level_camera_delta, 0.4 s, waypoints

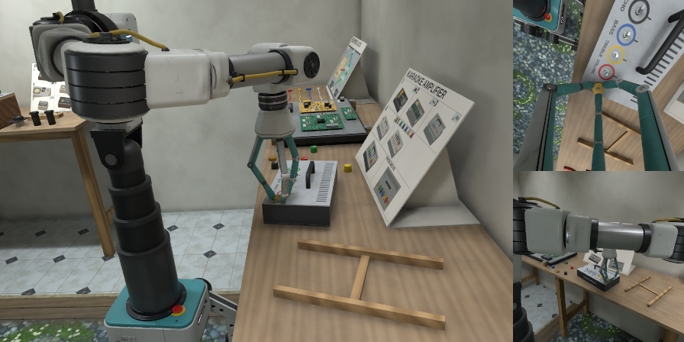R 17 402 810, 0 100 0, 95 0 -32, 19, tips 0 -16 198, 13 8 199, -14 8 199. Base. Camera 471, -3 38 92, 100 9 0

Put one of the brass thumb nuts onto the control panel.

R499500499500629500485t500513496i482491493m517489493 B500500500
